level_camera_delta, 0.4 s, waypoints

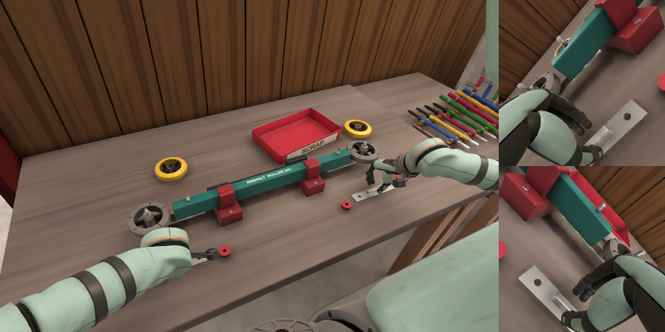R 367 604 583, 0 100 0, -40 0 91, 23, tips 13 21 105, 17 56 105, 4 56 105. L -161 604 348, 0 100 0, 41 0 -91, 24, tips 12 -20 105, 18 -57 106, 4 -57 105. Base. Camera 636, 0 67 74, 100 -1 0

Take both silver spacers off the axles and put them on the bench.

R498426525500487501504t500499500i501503500m500502500 L483427518500513500504t500501500i500498499m500497500 B500500500
